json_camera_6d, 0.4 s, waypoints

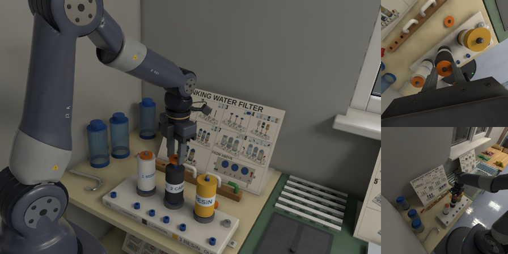R -42 84 904, -6 89 45, 65 38 -66, 36. Base. Camera 686, 6 -89 -45
{"arm": {"position": [-0.042, 0.084, 0.904], "rotation": [0.761, -0.250, 0.599, 0.646, 0.382, -0.661], "gripper": 0.036}, "base": [0.000, 0.000, 0.000]}

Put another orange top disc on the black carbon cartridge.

{"arm": {"position": [-0.043, 0.090, 0.908], "rotation": [0.761, -0.257, 0.595, 0.646, 0.381, -0.662], "gripper": 0.000}, "base": [0.000, 0.000, 0.000]}
